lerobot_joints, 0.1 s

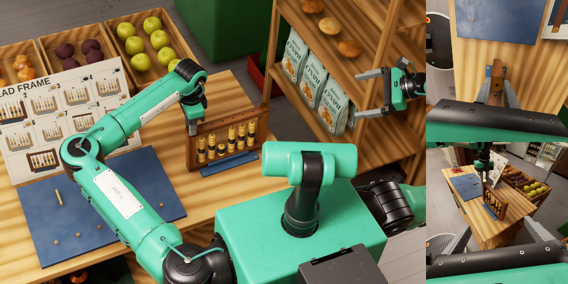R joints 15 56 38 128 -70 94 -28, 413 -375 359, 51 70 -50, 86 -45 25, 110. L joints 94 23 -86 91 -86 96 158, 601 49 201, 0 0 -100, 100 -2 0, 26. Torso joints 582. Base. Camera -590 475 1588, 61 -25 -75, -36 -93 2
{"right_j1.pos": 14.9, "right_j2.pos": 55.9, "right_j3.pos": 38.0, "right_j4.pos": 127.8, "right_j5.pos": -69.7, "right_j6.pos": 93.6, "right_j7.pos": -28.1, "right_grip.pos": 100, "left_j1.pos": 94.4, "left_j2.pos": 22.8, "left_j3.pos": -85.8, "left_j4.pos": 91.2, "left_j5.pos": -85.9, "left_j6.pos": 95.7, "left_j7.pos": 157.5, "left_grip.pos": 23, "t1.pos": 581.8, "forward.pos": 0.0, "left.pos": 0.0, "turn_left.pos": 0.0}

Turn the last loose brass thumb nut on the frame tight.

{"right_j1.pos": 14.6, "right_j2.pos": 55.5, "right_j3.pos": 38.2, "right_j4.pos": 127.9, "right_j5.pos": -69.9, "right_j6.pos": 93.7, "right_j7.pos": -28.4, "right_grip.pos": 100, "left_j1.pos": 93.9, "left_j2.pos": 22.7, "left_j3.pos": -85.4, "left_j4.pos": 91.3, "left_j5.pos": -86.4, "left_j6.pos": 96.0, "left_j7.pos": 131.2, "left_grip.pos": 0, "t1.pos": 584.0, "forward.pos": 0.0, "left.pos": 0.0, "turn_left.pos": 0.0}
